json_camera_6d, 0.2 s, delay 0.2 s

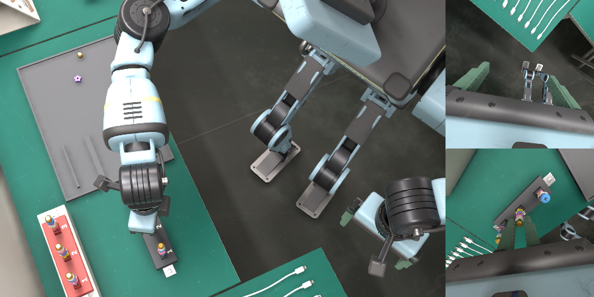R -151 144 1237, -4 40 92, 10 -91 40, 18. L 270 165 1077, -4 39 92, -77 -60 22, 110. Base. Camera 2099, 4 -39 -92
{"right": {"position": [-0.151, 0.144, 1.237], "rotation": [-0.994, -0.113, 0.002, 0.104, -0.911, 0.399], "gripper": 0.018}, "left": {"position": [0.270, 0.165, 1.077], "rotation": [-0.643, 0.694, -0.324, -0.765, -0.605, 0.221], "gripper": 0.110}, "base": [0.000, 0.000, 0.000]}

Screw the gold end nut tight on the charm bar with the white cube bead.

{"right": {"position": [-0.151, 0.144, 1.237], "rotation": [-0.708, 0.637, -0.306, -0.705, -0.663, 0.252], "gripper": 0.018}, "left": {"position": [0.270, 0.165, 1.077], "rotation": [-0.643, 0.694, -0.324, -0.765, -0.605, 0.222], "gripper": 0.110}, "base": [0.000, 0.000, 0.000]}
